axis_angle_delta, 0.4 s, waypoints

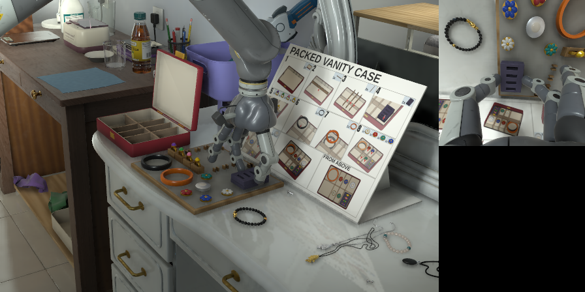R 682 30 49, 0 0 -100, -18 98 0, 41, tips 0 -34 176, 30 103 173, 0 31 178, -30 102 173. Camera 101 -1038 613, 39 83 -39, 91 -42 2

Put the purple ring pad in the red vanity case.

position: -0.1 0.0 4.1; gripper: 2.7; thumb: 0.0 0.9 -0.2; index: 0.0 -0.4 0.2; middle: 0.0 -1.4 -0.3; ring: 0.0 -0.5 0.2
